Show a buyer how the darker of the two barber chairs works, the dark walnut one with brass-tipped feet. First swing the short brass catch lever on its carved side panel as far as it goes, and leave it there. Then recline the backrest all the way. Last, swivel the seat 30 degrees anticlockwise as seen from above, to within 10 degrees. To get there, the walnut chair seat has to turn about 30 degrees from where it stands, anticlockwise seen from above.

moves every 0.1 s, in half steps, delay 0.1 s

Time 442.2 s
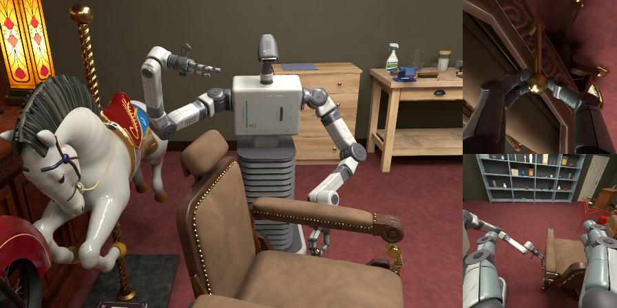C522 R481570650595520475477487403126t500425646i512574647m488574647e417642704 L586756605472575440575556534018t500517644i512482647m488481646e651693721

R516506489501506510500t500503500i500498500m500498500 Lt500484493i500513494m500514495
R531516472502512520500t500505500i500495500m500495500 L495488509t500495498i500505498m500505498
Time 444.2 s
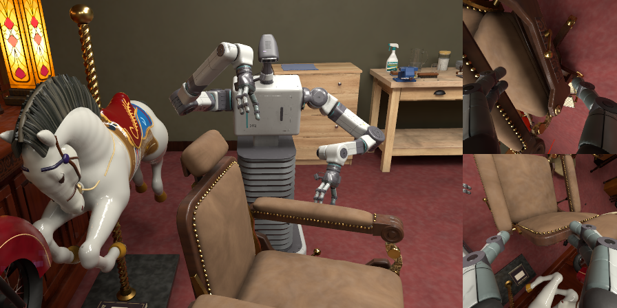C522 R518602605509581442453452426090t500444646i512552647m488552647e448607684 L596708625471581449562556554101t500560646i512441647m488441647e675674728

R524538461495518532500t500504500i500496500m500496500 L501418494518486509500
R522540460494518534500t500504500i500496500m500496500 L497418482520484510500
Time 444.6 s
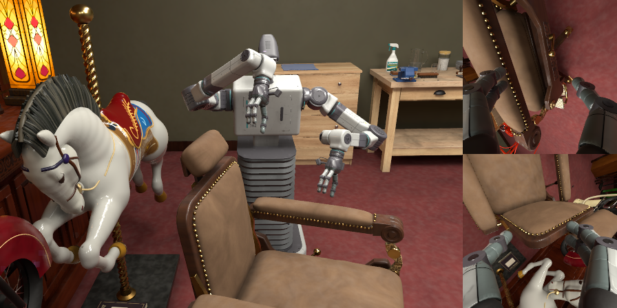C522 R522610597482578440457439434081t500448646i512547647m488547647e461602681 L597693624470585457552553567101t500560646i512441647m488441647e674670720

R511550455492518533500t500504500i500496500m500496500 L482444445518484509500
R506552452492518533500i500495500m500495500 L478454437516484508500
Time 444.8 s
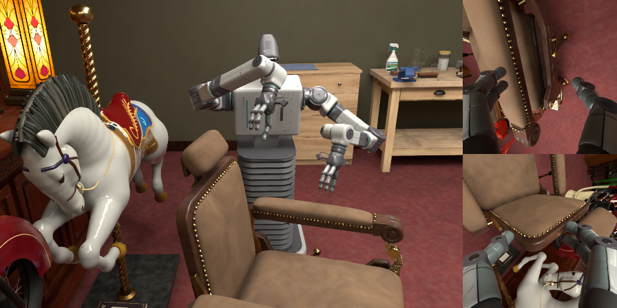C522 R524616592469573439460432438077t500451646i512545647m488545647e469602680 L596686620470587461546549574101t500560646i512441647m488441647e669670713

R498562442492518533500t500503500i500495500m500495500 L476464432515486507500
R487566436493518531500t500503500i500495500m500495500e599522499 L477474434513488506500
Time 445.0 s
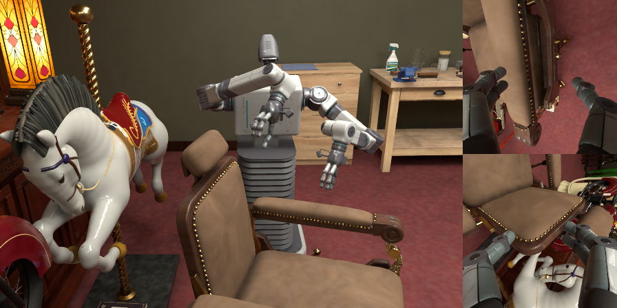C522 R525620588460569440464428441073t500452646i512543647m488543647e477602679 L595682615469588464542547578101t500560646i512441647m488441647e664669705

R473566437493514526500t500504500i500495500m500495500 L479482443511490505500
R464558443494510517500t500504500i500495500m500495500 L484488457508492502500
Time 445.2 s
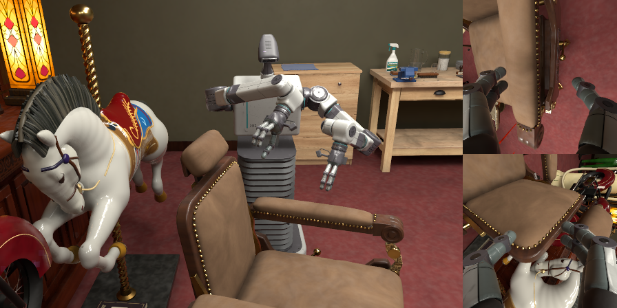C522 R524628580446561442470421446068t500454646i512540647m488540647e487604678 L592679606469589468536542583101t500560646i512441647m488441647e658668698

R460546454496504510500t500504500i500495500m500495500 L490492478
R464534466t500504500i500495500m500495500
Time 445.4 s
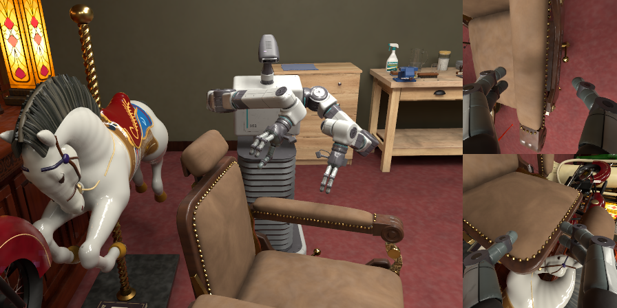C522 R520635573439555443473418449063t500457646i512537647m488537647e493607678 L590678601469590471533540586101t500560646i512441647m488441647e653666694

R476516485t500505500i500495500m500495500
Rt500505500i500494500m500494500
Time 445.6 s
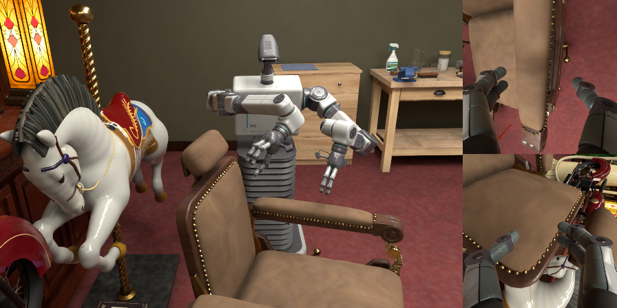C522 R517639569437554443475417450058t500459646i512534647m488534647e496610678 L590678600469590471533539586101t500560646i512441647m488441647e652666693

Rt500505500i500494500m500494500
R500498504t500505500i500494500m500494500
